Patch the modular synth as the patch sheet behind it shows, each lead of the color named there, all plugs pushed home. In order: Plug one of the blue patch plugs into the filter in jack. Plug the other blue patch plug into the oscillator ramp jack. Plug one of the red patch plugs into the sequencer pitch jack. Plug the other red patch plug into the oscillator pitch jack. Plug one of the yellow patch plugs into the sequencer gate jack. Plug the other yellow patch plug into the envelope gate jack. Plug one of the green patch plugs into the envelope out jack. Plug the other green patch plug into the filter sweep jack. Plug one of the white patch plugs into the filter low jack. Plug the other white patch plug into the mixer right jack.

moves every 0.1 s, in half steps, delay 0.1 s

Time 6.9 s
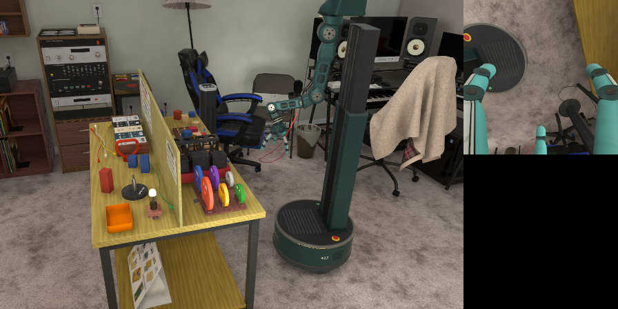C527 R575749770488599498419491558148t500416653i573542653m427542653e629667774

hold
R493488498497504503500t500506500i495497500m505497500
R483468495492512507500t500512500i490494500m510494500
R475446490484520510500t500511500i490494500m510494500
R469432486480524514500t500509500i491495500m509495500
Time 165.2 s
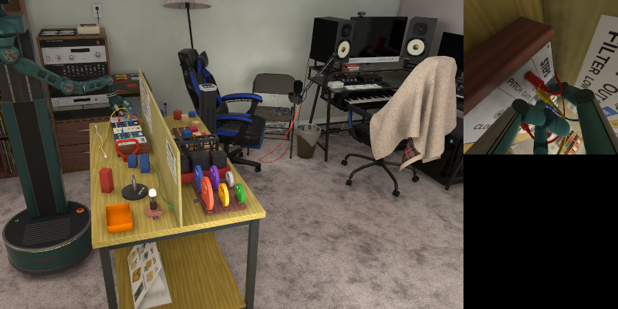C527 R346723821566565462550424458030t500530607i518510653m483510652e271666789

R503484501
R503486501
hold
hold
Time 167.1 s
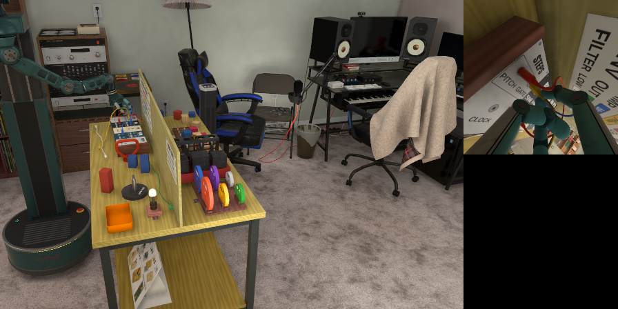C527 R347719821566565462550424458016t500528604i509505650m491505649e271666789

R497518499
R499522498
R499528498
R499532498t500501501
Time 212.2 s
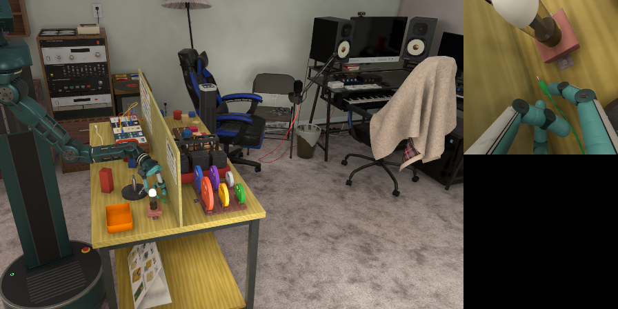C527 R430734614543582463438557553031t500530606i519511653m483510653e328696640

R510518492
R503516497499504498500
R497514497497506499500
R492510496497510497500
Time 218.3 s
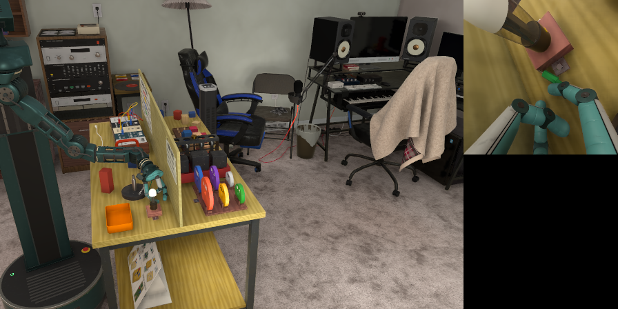C527 R430739611541578453448562559031t500529606i519511652m483510652e333692642

Ri508504503m497502501
Ri505503503
Ri503502503m495503502
Ri501501502
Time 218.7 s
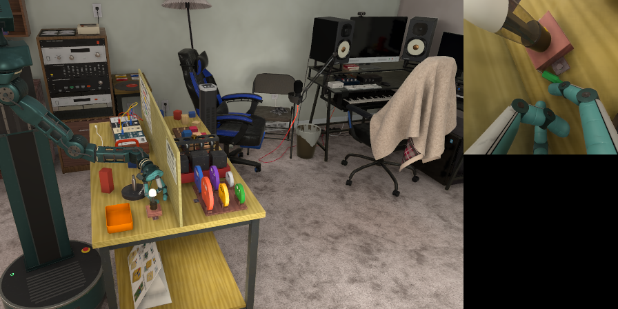C527 R430739611541578453448562559032t500529606i519511652m482511652e333692642

Ri501500502m495503502
Ri501501502
Rm496502502
hold
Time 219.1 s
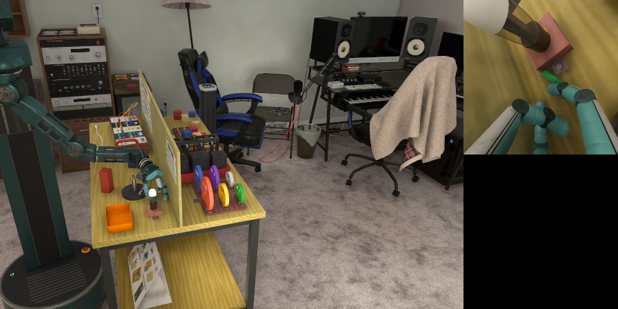C527 R430738611541578453449562559031t500529606i518510653m481511652e333692642

hold
R497494497503506501500
R494484496503514501500
R488478490503520503500i502501499m502499499
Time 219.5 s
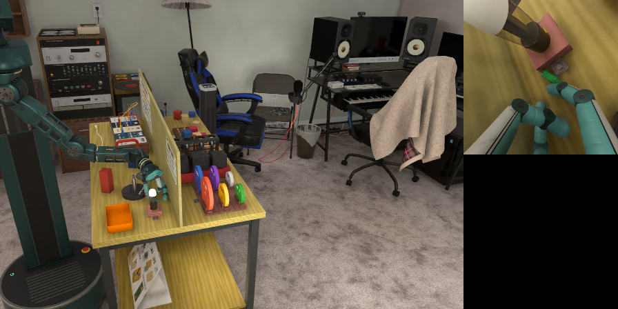C527 R429738611540579453449562560032t500529606i517510653m480512653e333692642

R482480485503524503500i503502498
R482488485503522503500i502501498
R488498491i500500499
Ri499499501
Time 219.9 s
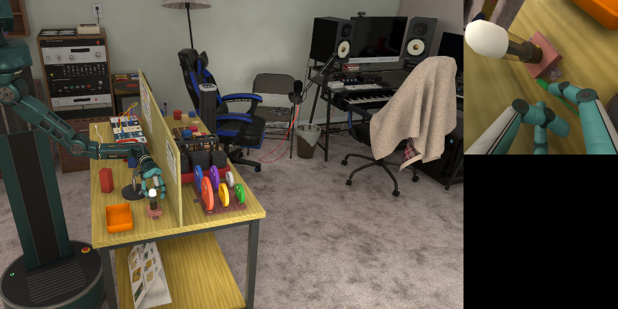C527 R426735608531581450458559569033t500529606i520511652m481511653e336689643

hold
R500500500
R497500499500502500500
R493502494500506500500
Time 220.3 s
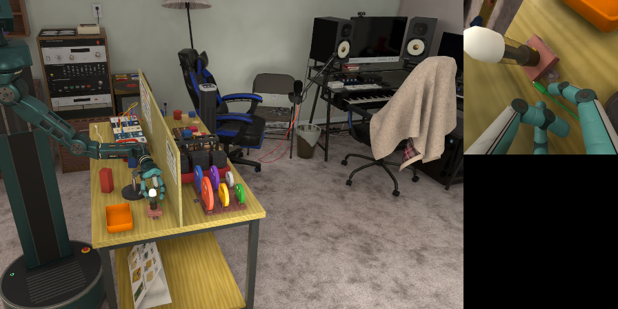C527 R426735608530581449459559569032t500529606i519511653m481511653e336689643

R490504491500510500500
R491510493
R497512497
R504510501497498499500
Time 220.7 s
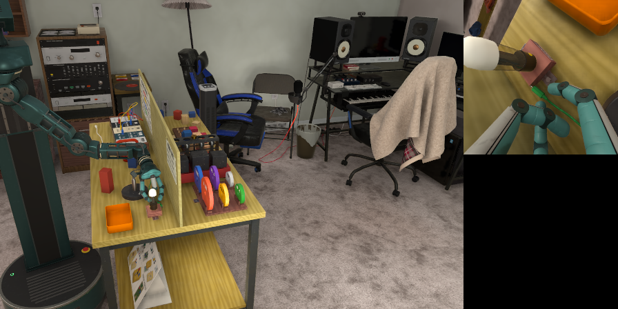C527 R424736606528581448462559571032t500529606i519511653m481511653e337688642

R513504502495496498500
R517502505495496498500
R517500505497496497500
R517500505497498497500
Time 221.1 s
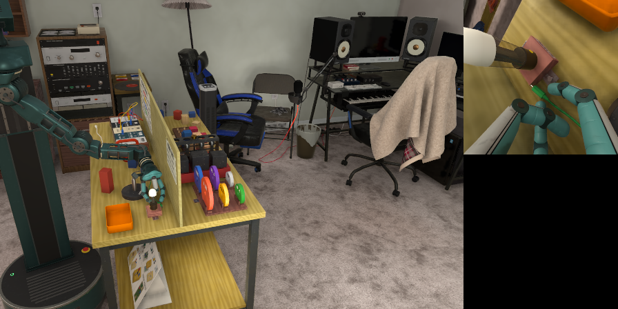C527 R426737607530579446461561569032t500529606i519511653m481511653e338686643

R514500503
R510498503
R503500501500498500500
R500500500
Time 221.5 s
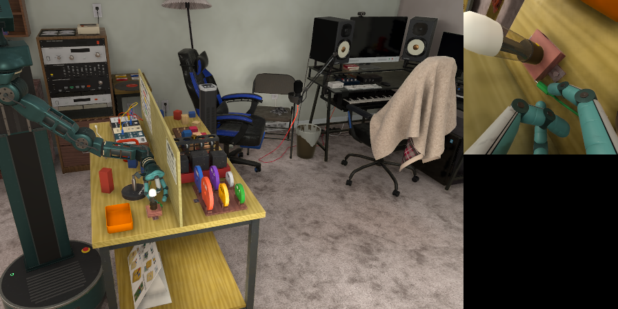C527 R429737607531578445462563568032t500529606i519511653m481511653e342683644

hold
hold
hold
R500502494500498500500
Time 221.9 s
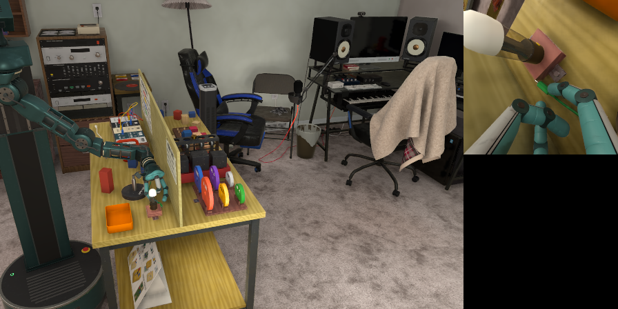C527 R429737607532578446461563567032t500529606i519511653m481511653e341683644

R502504489500494500500
R502508489500492500500
R502512493500494500500
R499510496
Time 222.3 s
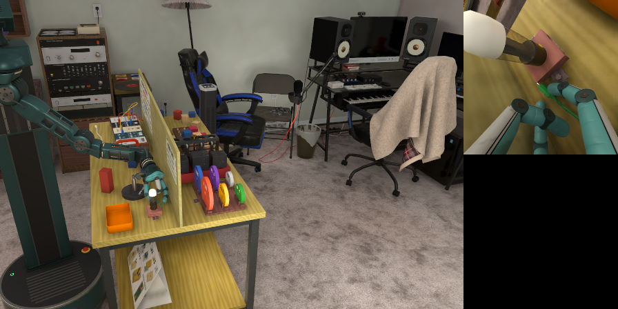C527 R429738606533578447459563566032t500529606i519511653m481511653e340685642

R499506498500498500500
Ri503501500m499500500
Ri504502501m498501501
Ri494496501m507496501
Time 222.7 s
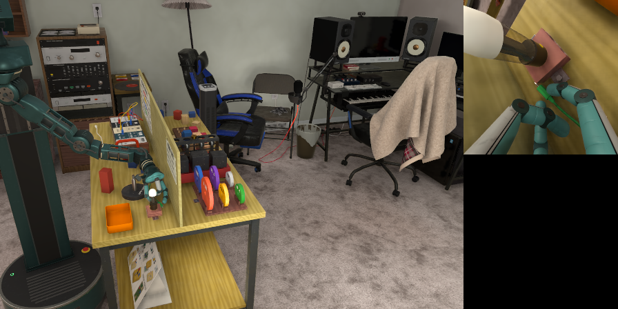C527 R430739606534578447458563565030t500529606i517510652m482510652e339685642

Ri493496501
Ri494497500m505497500
Ri500500501m499500501
Ri502502502m497502502
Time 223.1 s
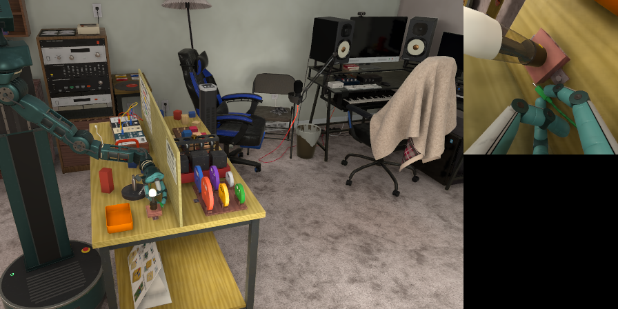C527 R430739605534578447458563565022t500529606i513507653m487507653e339686642

Ri503502502m496503502
hold
Ri504502502m495502502
Ri505502502m494502503
Ri506502502m494502502
Ri507502502m493502502
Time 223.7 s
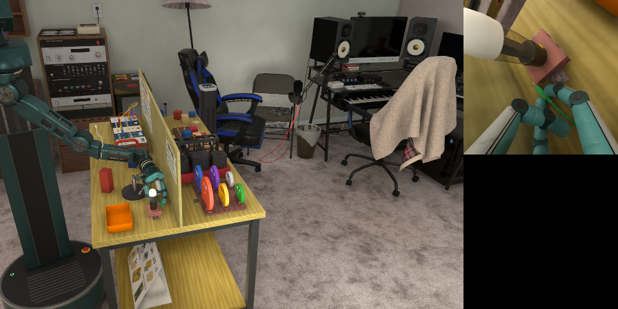C527 R430739605534578447458563565024t500529606i514508654m486508654e339686642

Ri507502502m492502502
hold
Ri493496498m508496498
Ri486492492m514492492
Rm513492493
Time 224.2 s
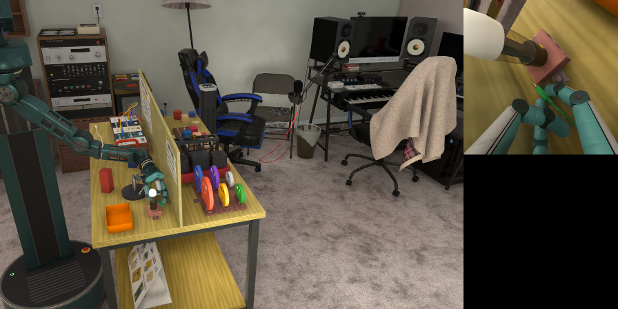C527 R429739605534578447458563565022t500529606i513507654m487507654e339686642

Ri491495495m509496495
Ri491496496m509496496
Ri491496496m509496496
Rt500500499i491496496m509496496
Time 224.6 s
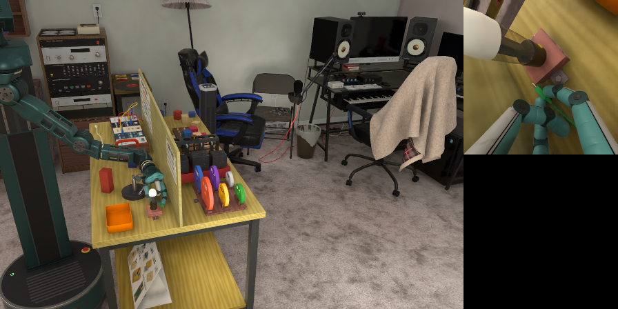C527 R429739605534578447458563565021t500529605i511507653m488507653e339686642

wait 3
Rt500500499i486492492m514492492
hold
Rt500500501
hold
Rt500500502
hold
Rt500500497
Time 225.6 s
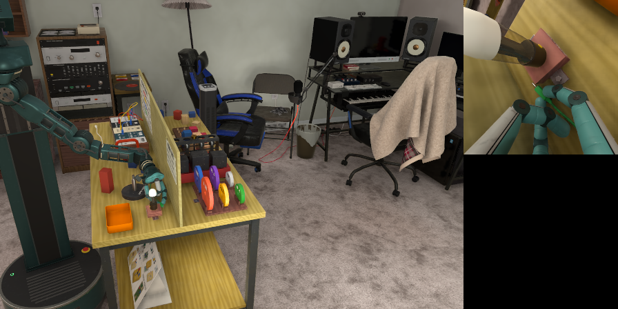C527 R429739605534578447458563565020t500529606i511506653m489507653e339686642

hold
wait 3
R500496500
R500484500e500484500
R500468500e502464499
